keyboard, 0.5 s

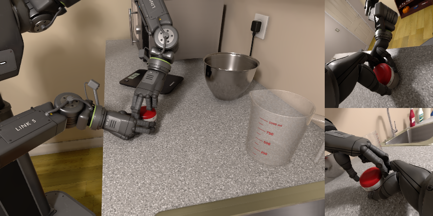R -53 362 532, 59 45 67, 74 2 -67, 55, tips 13 5 105, 20 73 106, 6 73 105, -9 36 47, -19 35 42. L -47 334 539, 0 100 0, 49 1 87, 71, tips 13 3 105, 20 -80 105, 5 -81 105, -9 -34 52, -18 -33 47. Camera 1299, 0 51 86, 100 0 0

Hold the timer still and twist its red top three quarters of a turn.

R> x14 L> r17 q18 x2 thumb -1 -1 0 middle 0 2 0 ring 0 0 2 little 0 0 3
